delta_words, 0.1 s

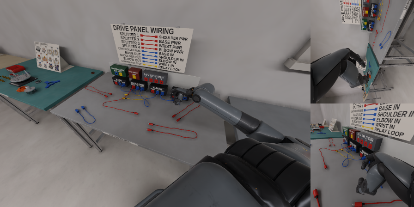R 114 468 513, -53 85 -5, -28 -12 95, 16, tips 17 24 107, 26 69 109, 6 44 75, -13 40 67. L -576 311 117, -69 64 35, -31 19 -93, 15, tips 17 -24 123, 25 -69 125, 6 -44 75, -13 -40 66. Base. Head -31 44. Camera 597, 0 70 72, 100 0 0

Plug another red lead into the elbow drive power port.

R right 26 down 8 near 17 tipnear 3 ccw 3 tipright 8 close 1t500500500i500500500m500500500r500500499 L right 0 open 1t500500500i500500500m500500499r500500500 B500500500
